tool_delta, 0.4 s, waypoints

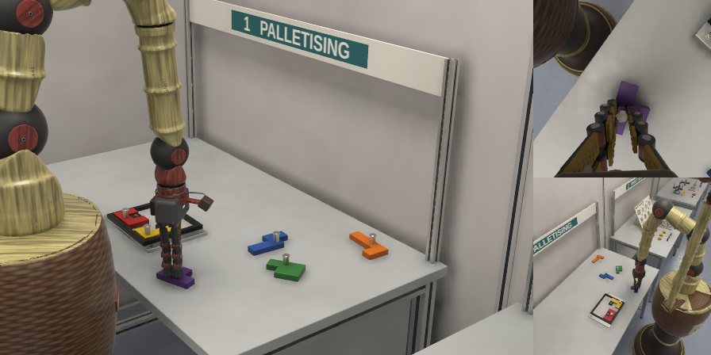R -202 845 1532, 0 100 0, 22 0 98, 15. Base. Camera 888, 0 38 93, 100 -1 0

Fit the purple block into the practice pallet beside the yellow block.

R507512475500500511493 B500500500
